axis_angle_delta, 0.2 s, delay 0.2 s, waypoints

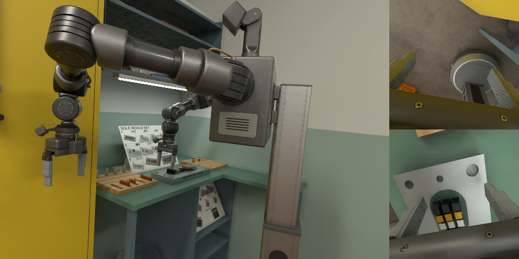R 497 -289 83, 2 9 -100, 96 -28 0, 88. L 519 362 170, 0 0 -100, 0 -100 0, 110. Base. Camera -79 934 409, 32 -94 -9, -94 -33 8

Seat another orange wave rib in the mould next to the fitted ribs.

right position: 3.3 8.6 -1.0; rotation: -0.99 0.11 -0.12 0.3
left position: 0.1 0.0 0.0
base: 0.0 0.0 0.0
